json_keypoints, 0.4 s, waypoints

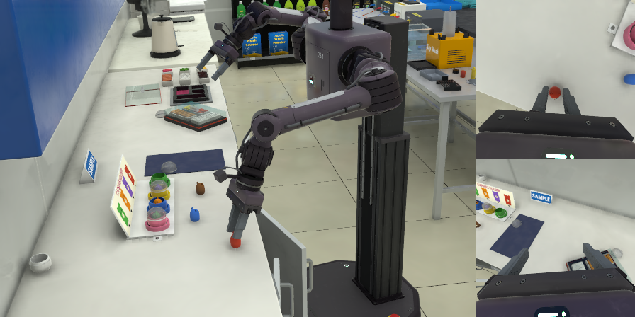R 404 -370 1109, 75 8 -66, 21 -97 11, 110. L 569 439 904, 35 3 -94, 10 -99 1, 29. Base. Camera 931 1727 1664, -26 -88 -39, -95 31 -6
{"right": {"points": [314.3, -379.4, 1187.9, 390.6, -306.3, 1101.5, 417.4, -432.7, 1116.1]}, "left": {"points": [527.6, 435.5, 1016.8, 571.5, 414.8, 904.4, 566.6, 463.2, 904.1]}, "base": [0.0, 0.0, 0.000]}

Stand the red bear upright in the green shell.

{"right": {"points": [314.1, -379.6, 1187.9, 390.4, -306.4, 1101.6, 417.2, -432.8, 1116.1]}, "left": {"points": [527.2, 434.1, 1016.7, 571.1, 419.6, 904.3, 567.3, 457.1, 904.3]}, "base": [0.0, 0.1, 0.000]}
